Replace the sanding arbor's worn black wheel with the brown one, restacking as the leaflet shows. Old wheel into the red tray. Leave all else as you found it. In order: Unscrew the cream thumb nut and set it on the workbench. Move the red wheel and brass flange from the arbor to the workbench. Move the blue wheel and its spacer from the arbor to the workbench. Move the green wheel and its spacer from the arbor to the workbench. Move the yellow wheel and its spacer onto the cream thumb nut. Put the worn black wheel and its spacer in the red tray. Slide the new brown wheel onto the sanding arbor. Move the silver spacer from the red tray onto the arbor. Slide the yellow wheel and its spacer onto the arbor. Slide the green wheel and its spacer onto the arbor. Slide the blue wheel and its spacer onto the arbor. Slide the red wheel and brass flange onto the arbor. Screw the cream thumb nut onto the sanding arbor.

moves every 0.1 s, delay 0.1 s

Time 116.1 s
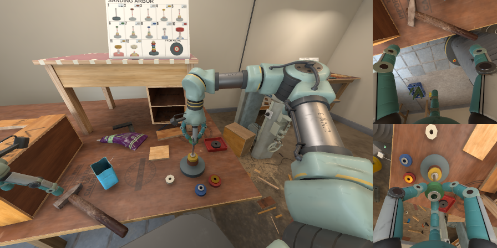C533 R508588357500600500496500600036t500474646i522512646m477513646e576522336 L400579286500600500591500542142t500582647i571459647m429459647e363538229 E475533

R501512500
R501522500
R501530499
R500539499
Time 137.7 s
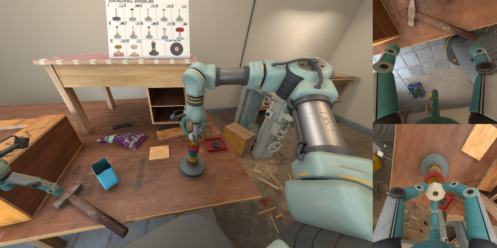C533 R508584357500600500495500600035t500476646i523513646m478513646e576521336 L400579286500600500591500542142t500582647i571459647m429459647e363538229 E475533

R502506498
R501506498
R500506499
R500505499
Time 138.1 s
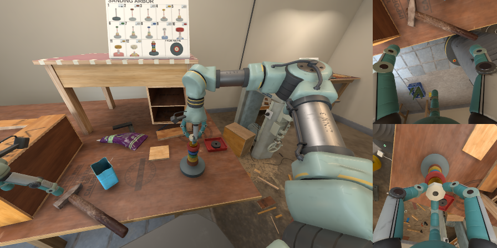C533 R509585357500600500495500600035t500476646i523513646m478513646e576522336 L400579286500600500591500542142t500582647i571459647m429459647e363538229 E475533

hold
R501501499
hold
hold
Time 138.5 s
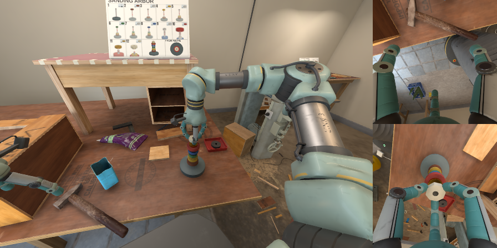C533 R509587357500600500495500600035t500476646i523513646m478513646e576523336 L400579286500600500591500542142t500582647i571459647m429459647e363538229 E475533

R501502499i487492494m513494494
R500504499500501500500
R500504499500510500500
R500501499500521500500t500510496i486493494m512494495
R500500499500539500500
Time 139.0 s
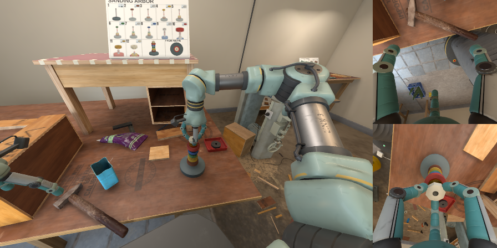C533 R509588357500600500497500600034t500475646i523512646m478513646e576523337 L400579286500600500591500542142t500582647i571459647m429459647e363538230 E475533

R500500499500554500500
R499500499500565500500
R499500499500569500500e497503502
R499500499500571500500
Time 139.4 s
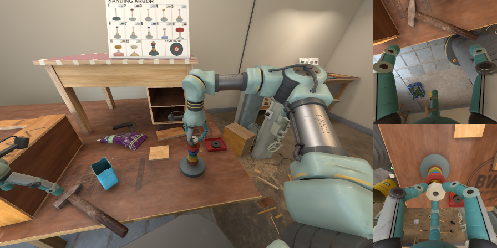C533 R508588357500600500546500589034t500476646i523512646m478513646e576524337 L400579286500600500591500542142t500582647i571459647m429459647e363538230 E475533

R500500500500571500500
R500500500500571500500
R500500500500571500500
R500500500500571500500
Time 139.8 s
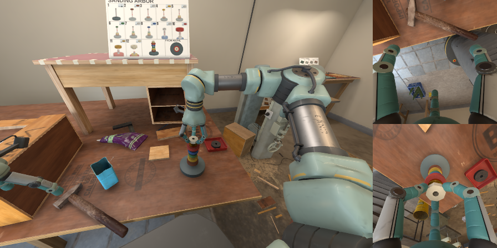C533 R508588357500600500595500530034t500476646i523513646m478513646e576525338 L400579286500600500591500542142t500582647i571459647m429459647e363538230 E475533

R500500500500571501500
R500500500500571500500
R500500500500571500500
R501500500500571500500t500509497m512492495
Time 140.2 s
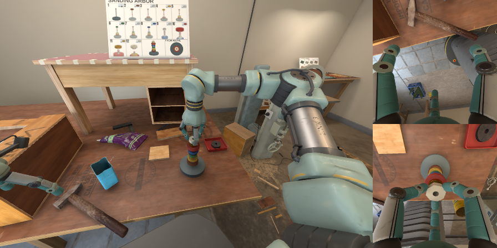C533 R508588357500600500589500454034t500476646i523513646m478513646e576528339 L400579286500600500591500542142t500582647i571459647m429459647e363538230 E475533

R501500500500571500500
R501500500500571500500
R501500500500571500500
R501500500500571500500e499505502
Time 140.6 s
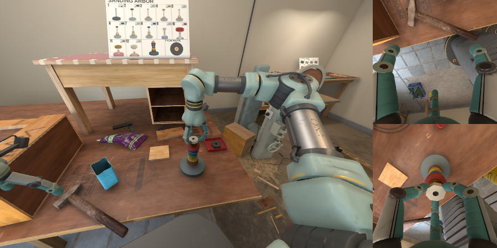C533 R508588358500600500530500404034t500476646i523512646m478513646e576530340 L400579286500600500591500542142t500582647i571459647m429459647e363538230 E475533

R501500500500571500500
R502500500500571500500i485494494m511492495
R502500499500571500500
R502500499500571500500
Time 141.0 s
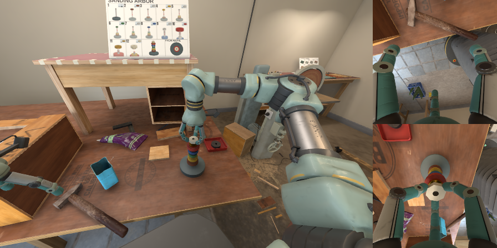C533 R508588358500600500453500412034t500476646i523512646m478513646e576532340 L400579286500600500591500542142t500582647i571459647m429459647e363538230 E475533

R501500499500571500500
R501500499501571500500
R501500498501571500500
R501500498501571500500
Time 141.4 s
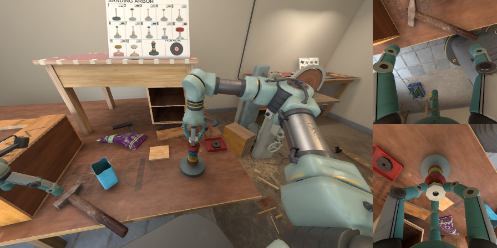C533 R509588358500600500404500471034t500476646i523513646m478512646e577535341 L400579286500600500591500542142t500582647i571459647m429459647e363538230 E475533

R501500499500568501500t500507498i489495496m509495497
R501499499500549501500t500502499i496498499m503498499
R501498499500528500500t500499500i501500500m500501500
Rt500498500i502501500m498501500
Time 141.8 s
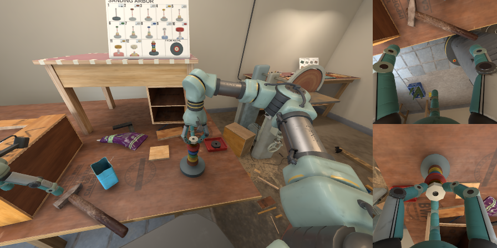C533 R509588357500600500410500543035t500475646i523513646m478513646e577538342 L400579286500600500591500542142t500582647i571459647m429459647e363538230 E475533

R500499499500503500500t500497500i502502500m497501500
R500499499t500496500i503503500m496501500
Rt500492500i506505500m494504500
Rt500493500i505503500m494504500
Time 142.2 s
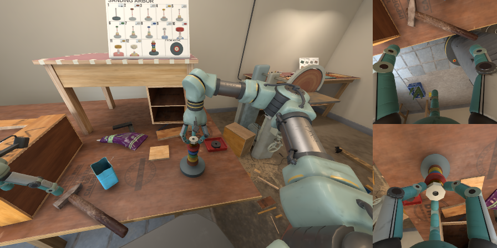C533 R509588357500600500414500552042t500471646i526515646m475514646e577539342 L400579286500600500591500542142t500582647i571459647m429459647e363538229 E475533

hold
R501498499500494500500t500498500
R501499499500475500500
R501499499500453500500
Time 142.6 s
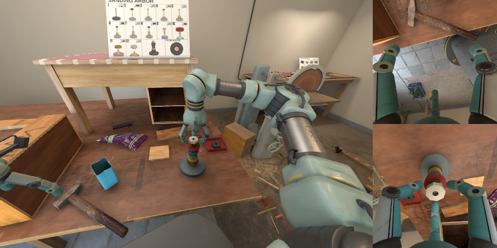C533 R509588357500600500414500551055t500465647i531518646m469518646e577539342 L400579286500600500591500542142t500582647i571459647m429459647e363538229 E475533

R501499499500436500500
R500498499500428500500
R500498499500426500500
R500498499500426500500
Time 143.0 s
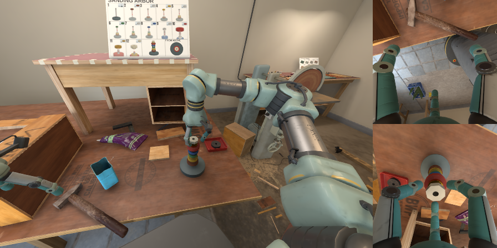C533 R509588357500600500400500494055t500464647i531518646m469518646e577536341 L400579286500600500591500542142t500582647i571459647m429459647e363538229 E475533

R501499499500426500500
R501499499501426500500
R500499499501425500500
R500499499500425500500e497487497
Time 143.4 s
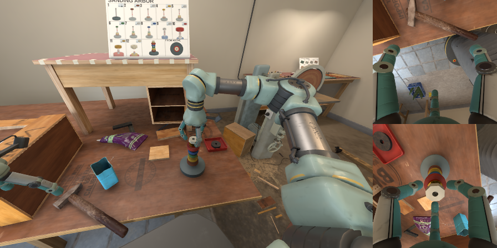C533 R509588357500600500437500423055t500464647i531518646m469518646e577533340 L400579286500600500591500542142t500582647i571459647m429459647e363538229 E475533

R500498499500426500500
R501498499500426500500
R501498499500426500500
R501499499500426500500
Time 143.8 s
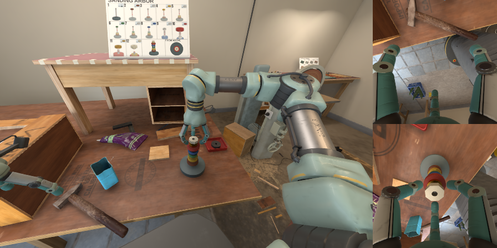C533 R509588357500600500514500401055t500464647i531518646m469518646e577530339 L400579286500600500591500542142t500582647i571459647m429459647e363538229 E475533

R501499499500426500500
R501499499500426500500
R501499499500426500500
R500499499500426500500
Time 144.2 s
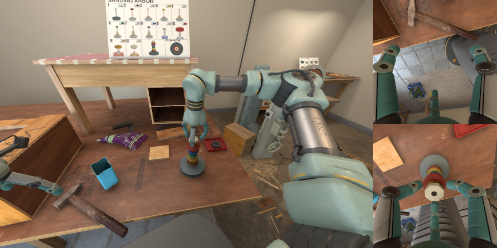C533 R509588357500600500582500443055t500464647i531518646m469518646e577528338 L400579286500600500591500542142t500582647i571459647m429459647e363538229 E475533

R500499499500425500500
R500499499500425500500
R501499499500425500500
R501498499500426501500
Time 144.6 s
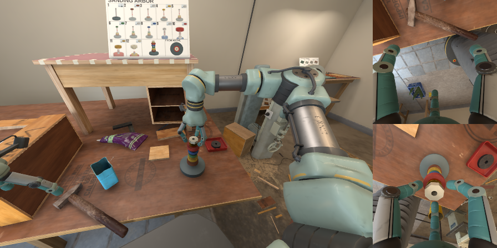C533 R509588357501600500597499523055t500464647i531518646m469518646e576526338 L400579286500600500591500542142t500582647i571459647m429459647e363538230 E475533

R501498499500426501500
R501499499500426500500
R500499499500426500500
R500499499500431500500t500505500i496498500m504498500
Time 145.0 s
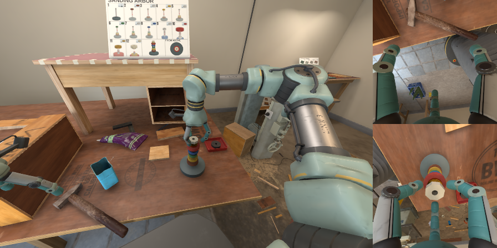C533 R509588357500600500549500587055t500464647i531518646m469518646e577524337 L400579286500600500591500542142t500582647i571459647m429459647e363538230 E475533

R499499499500451500500t500512500i490494500m510494500
R499499499500473500500t500512500i490494500
Rt500502500i498499500m502499500
R500499500500503500500t500504498i495497498m505497498
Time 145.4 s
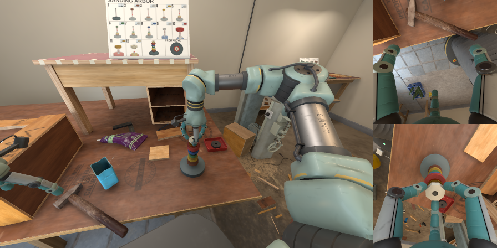C533 R509588357500600500490500599038t500473647i524513647m476514646e576523337 L400579286500600500591500542142t500582647i571459647m429459647e363538230 E475533

R501500500500525500500t500507497i491495496m508495497
R501499500500548500500t500505498i494496497m506497498e498501501
R501499499501565500500t500506498i493497497m506496498
R501499499501572500500i492497497m506496497
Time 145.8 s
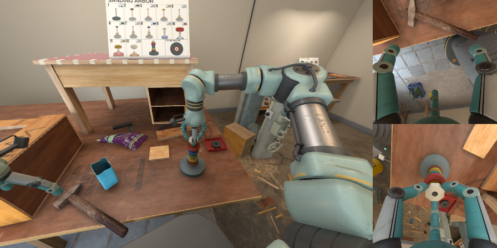C533 R508588357500600500508500600036t500474646i523512646m478513646e576524337 L400579286500600500591500542142t500582647i571459647m429459647e363538230 E475533

R500499499501573500500
R501499499500574501500i492498497
R501499499500574501500t500507497i491497497m506495497
R501499499500575500500t500506498i492497497m506495498
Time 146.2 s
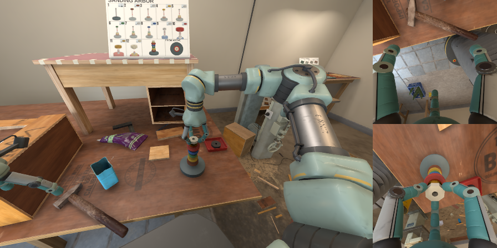C533 R508588357500600500577500563036t500474646i523512646m478513645e576525337 L400579286500600500591500542142t500582647i571459647m429459647e363538230 E475533

R501499499500575500500i491497497
R501499499500575500500t500508497i490496496m508494497
R501499499500574500500t500507498i491497497m507495497
R501499499500574500500t500508497i490496496m508494496e498505503
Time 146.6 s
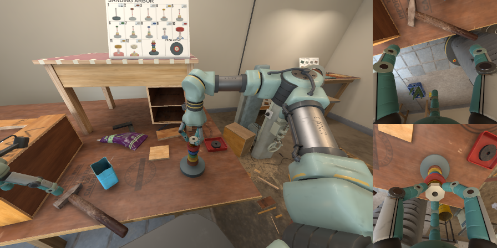C533 R508589357500600500599500486035t500474646i522512646m478513646e577527338 L400579286500600500591500542142t500582647i571459647m429459647e363538229 E475533

R501499499500574500500t500509497i488496496m509493496
R501499499500575500500i488495495m510493495
R500499499500575500500
R500499499500575500500
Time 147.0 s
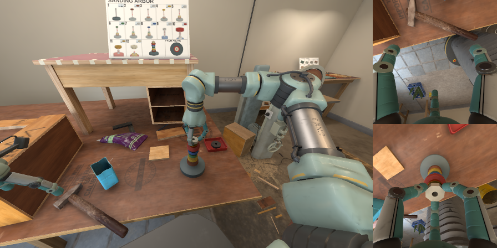C533 R509589357500600500557500418035t500475646i522512646m478513646e577529339 L400579286500600500591500542142t500582647i571459647m429459647e363538229 E475533

R500498499500574500500m510493496
R500499499500574500500
R500498499500574500500
R500499499500575500500
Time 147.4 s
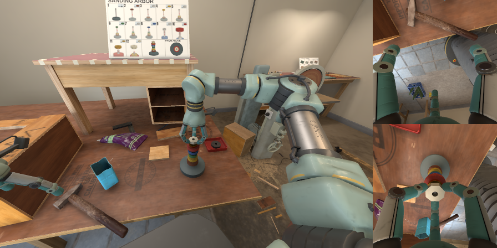C533 R508589357500600500478500403035t500475646i522512646m478513645e577532340 L400579286500600500591500542142t500582647i571459647m429459647e363538229 E475533

R500498499500575500500e499506502
R500499499500574500500
R500499499500574500500
R500499499500574500500
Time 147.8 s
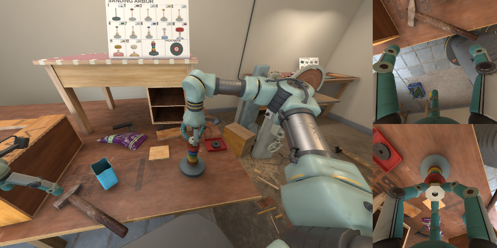C533 R508589357500600500413500451035t500475646i522512646m478513646e577534340 L400579286500600500591500542142t500582647i571459647m429459647e363538229 E475533

R500499499500575500500t500507497i490497496m507494496
R500498499500569500500t500504498i494499498m504496498
R500498500500549500500t500501500i498500500m501499500
R500497500500527500500t500499500i501500500m500501500
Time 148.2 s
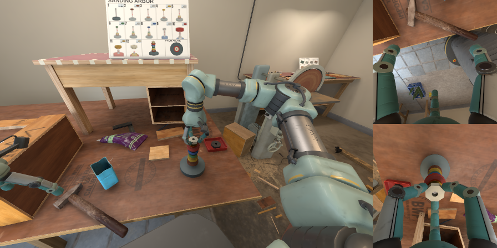C533 R508589357500600500405500530035t500474646i522512646m478513645e577538341 L400579286500600500591500542142t500582647i571459647m429459647e363538230 E475533

Rt500498500i502501500m498501500
Rt500497500i502502500m497502500
Rt500496500i503503500m496502500
Rt500494500i506504500m494503500
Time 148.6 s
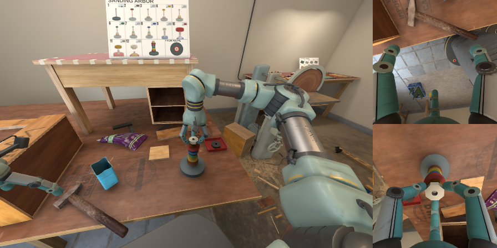C533 R508589357500600500414500552041t500471646i525513646m476514646e576538342 L400579286500600500591500542142t500582647i571459647m429459647e363538230 E475533

R501499498t500495500i505504500
Rm496502501
R501499498501493500500t500498500
R501499499501473500500
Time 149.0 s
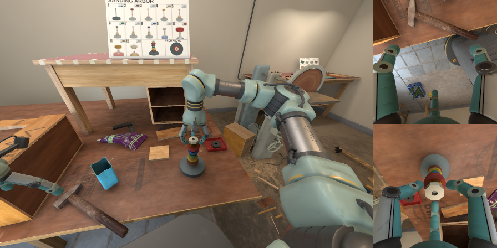C533 R508589357500600500414500551053t500465646i530517646m470517646e576538342 L400579286500600500591500542142t500582647i571459647m429459647e363538229 E475533

R501499499500451500500
R501498499500434500500
R500499499500428500500
R500499499500426500500
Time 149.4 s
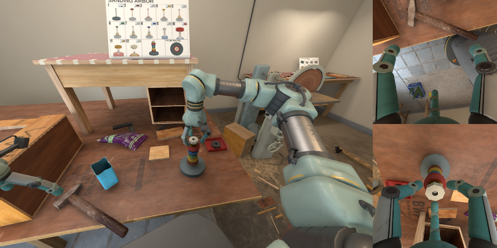C533 R509589357500600500401500512055t500464646i531518646m469518647e577537341 L400579286500600500591500542142t500582647i571459647m429459647e363538229 E475533

R500499499500426500500
R501499499500426500500
R501498499500426500500
R501499499500426500500
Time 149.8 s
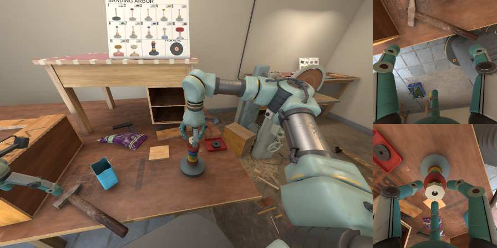C533 R508589357500600500424500436055t500464646i531518646m469518647e577534340 L400579286500600500591500542142t500582647i571459647m429459647e363538229 E475533

R500498499500425500500
R500499499500426500500
R500498499501426500500
R501499499501426500500
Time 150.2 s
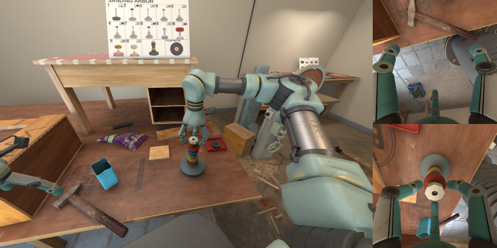C533 R508589357500600500496500400055t500464646i531518646m469518647e577531340 L400579286500600500591500542142t500582647i571459647m429459647e363538229 E475533

R501498499501425500500e498490497
R501499499500425500500
R500498499500426500500
R501499499500426500500
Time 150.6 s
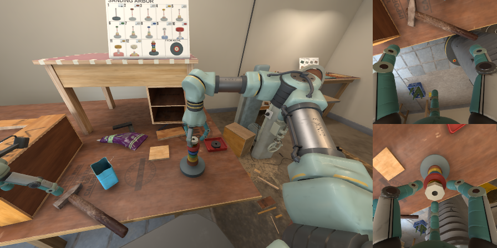C533 R508588357500600500571500429055t500464646i531518646m469518647e577528339 L400579286500600500591500542142t500582647i571459647m429459647e363538229 E475533

R501499500500426500500
R501499500500426500500
R501499499500426500500
R500499499500426500500
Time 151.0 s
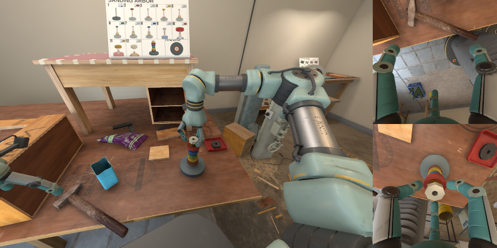C533 R508588357500600500600500504055t500464646i531518646m469518647e576526338 L400579286500600500591500542142t500582647i571459647m429459647e363538229 E475533

R500498499500426500500
R500499499500426500500
R501499499500426500500
R501499499500425500500
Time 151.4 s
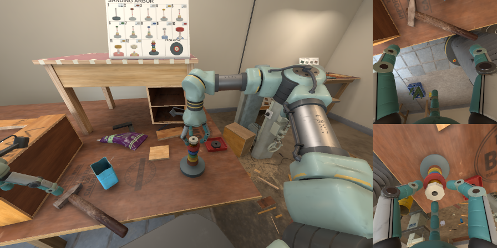C533 R508588357500600500565500576055t500464646i531518646m469518647e576525337 L400579286500600500591500542142t500582647i571459647m429459647e363538230 E475533

R501499499500432500500t500505500i495498500m505497500
R501499499500453500500t500512500i490495500m511494500
R500500499t500512500i490494500
Rt500502499i497498499m504498498
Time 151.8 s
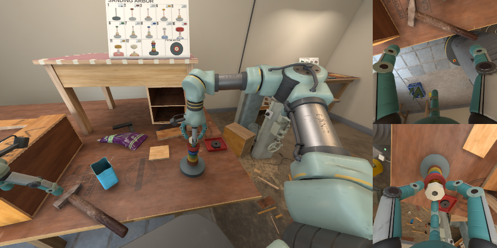C533 R508589357500600500495500600045t500469647i527516646m474515647e576523337 L400579286500600500591500542142t500582647i571459647m429459647e363538230 E475533

R500500499500505500500t500505498i493495497m508496497e498498500
R501500499500527500500t500509496i488492495m513493494
R501499499500549500500t500510497i487492495m514493495
R501499498500565500500t500509497i489494496m511493495
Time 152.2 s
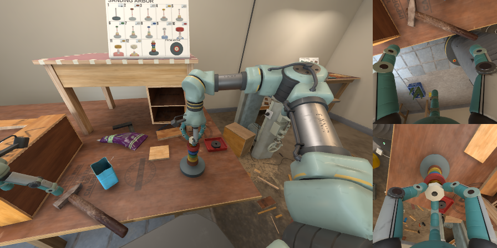C533 R508589357500600500495500600035t500474646i523513646m478513646e576523337 L400579286500600500591500542142t500582647i571459647m429459647e363538229 E475533

R500499498500572500500t500506498i492496497m507494497
R500499499501574500500i491496497
R500499499500575500500t500507498i489495496m509492496
R500499499500575500500t500508497i488494495m511491495
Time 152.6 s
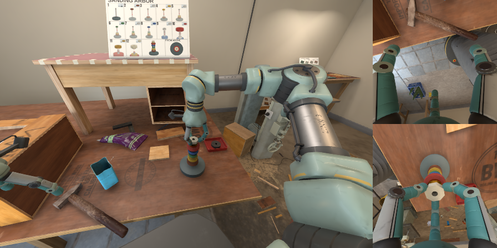C533 R508589357500600500564500576035t500475646i523513646m479513646e576525337 L400579286500600500591500542142t500582647i571459647m429459647e363538229 E475533

R500499499500574500500
R500499499500574500500
R500499499500574500500t500509497i488493495
R500499499500575500500e499504502
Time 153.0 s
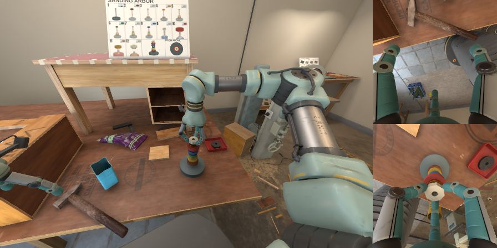C533 R508589357500600500600500504035t500475646i522513646m478513646e576527338 L400579286500600500591500542142t500582647i571459647m429459647e363538229 E475533

R500499499501575500500
R500499499501575500500
R500499499500574500500
R500499499500574501500
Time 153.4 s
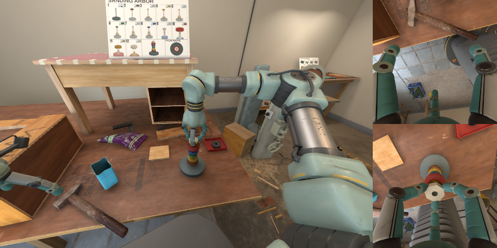C533 R508589357500600500571500429035t500475646i522513646m479513646e576528339 L400579286500600500591500543142t500582647i571459647m429459647e363538230 E475533

R500499499500574500500
R501499499500574500500
R501499500500575500500
R501499500500575500500
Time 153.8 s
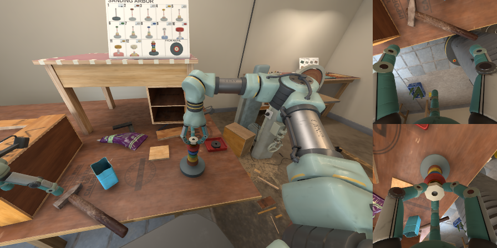C533 R508589357500600500496500400035t500475646i522513646m479513646e577531340 L400579286500600500591500542142t500582647i571459647m429459647e363538230 E475533

R501499499500575500500t500508497i489495496m509491496
R501499499500574500500t500509497i488494495m510490495
R501499499500574501500t500508497
R501499499500574501500m510491495
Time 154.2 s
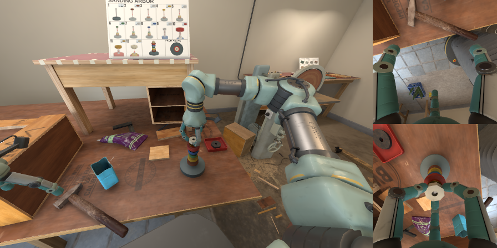C533 R509589357500600500424500435035t500475646i522513646m478513646e577534340 L400579286500600500591500542142t500582647i571459647m429459647e363538230 E475533

R501499499500575500500e498508503
R501499499500575500500t500506498i492495497m507493497
R501499499500568500500t500504499i495497498m505495498
R501498499500547500500t500501500i499499500m501499500
